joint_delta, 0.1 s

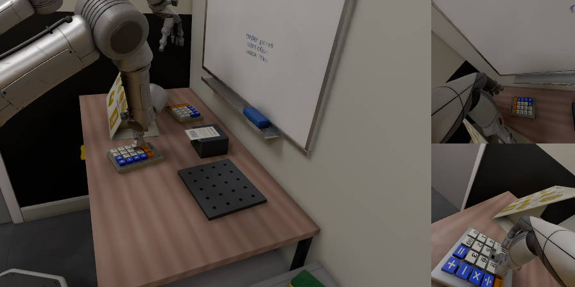R joints 121 31 -140 107 62 16 47, 591 44 824, -1 3 -100, 14 99 3, 5, tips 17 35 122, 18 66 123, 7 47 73, -10 44 64. L joints 116 41 -96 47 -91 81 -122, 799 163 1113, 0 0 -100, -87 -50 0, 104, tips 9 10 133, 25 -112 135, 6 -113 135, -11 -113 131. Torso joints 569. Base. Camera 214 -817 1379, 56 65 -51, 79 -61 8

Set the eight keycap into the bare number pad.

R499495497494485510511495t500503499i500496498m500500500r500500500 L501500500500500501499500 T499 B500500500
